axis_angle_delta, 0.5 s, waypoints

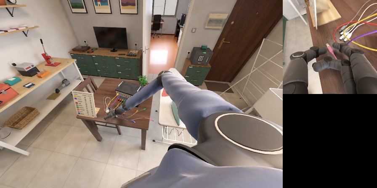R 873 -77 784, 57 43 -70, 43 -88 -19, 0, tips 0 -20 169, 15 16 178, -15 -25 119. Base. Camera 128 -51 1738, 61 -39 -69, -54 -84 0

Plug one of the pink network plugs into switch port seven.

position: 0.1 0.2 -1.8; rotation: 0.12 0.11 0.99 0.5; thumb: 0.0 0.1 0.0; index: 0.0 0.0 0.0; middle: 0.0 0.0 0.0
base: 0.0 0.0 0.0
